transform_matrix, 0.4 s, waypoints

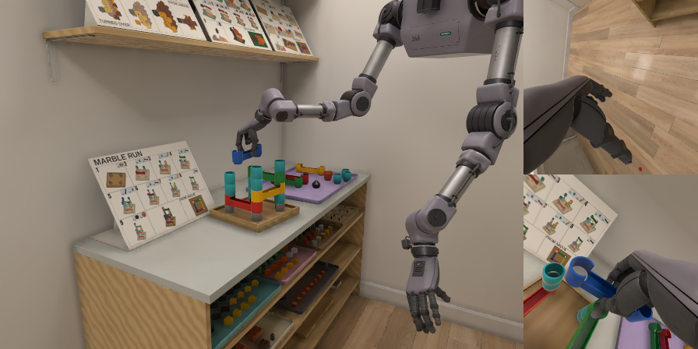R 582 -346 967, 0 1 -100, 61 -79 -1, 22, tips 15 30 124, 22 66 125, 5 66 125, -12 43 56, -28 40 51. L 323 352 662, -40 37 -84, -91 -28 31, 96, tips 15 12 123, 26 -105 124, 5 -106 125, -16 -106 122, -40 -102 103. Base. Camera 1020 961 1224, -34 -91 -24, -94 35 0
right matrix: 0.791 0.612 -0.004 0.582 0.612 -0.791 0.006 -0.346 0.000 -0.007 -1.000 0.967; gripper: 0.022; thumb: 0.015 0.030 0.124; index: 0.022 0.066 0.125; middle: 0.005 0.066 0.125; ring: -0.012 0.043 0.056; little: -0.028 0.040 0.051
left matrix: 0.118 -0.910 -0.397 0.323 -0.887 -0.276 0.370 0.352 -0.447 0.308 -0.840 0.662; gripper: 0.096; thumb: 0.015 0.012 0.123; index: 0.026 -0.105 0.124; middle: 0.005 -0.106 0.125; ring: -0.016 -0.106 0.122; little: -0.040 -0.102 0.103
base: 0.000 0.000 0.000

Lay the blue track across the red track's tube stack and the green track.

right matrix: 0.865 0.502 0.005 0.623 0.502 -0.865 -0.001 -0.326 0.004 0.003 -1.000 0.970; gripper: 0.007; thumb: 0.017 0.047 0.118; index: 0.021 0.058 0.123; middle: 0.005 0.057 0.122; little: -0.028 0.041 0.051
left matrix: 0.118 -0.910 -0.398 0.323 -0.887 -0.276 0.370 0.352 -0.446 0.309 -0.840 0.662
